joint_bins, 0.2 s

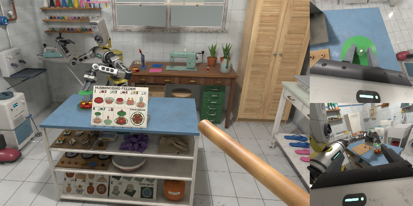R joints 59 26 3 98 -53 97 -25, 367 -153 446, -22 97 -7, 97 23 6, 110. L joints -15 73 27 119 -132 78 47, 437 493 171, 61 32 -72, 46 -89 0, 35. Torso joints 365. Base. Camera 952 2350 880, -50 -76 -42, -84 55 0

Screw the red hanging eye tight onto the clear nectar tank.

128 128 128 128 128 128 128 255 132 132 132 126 138 136 127 80 128 128 128 128
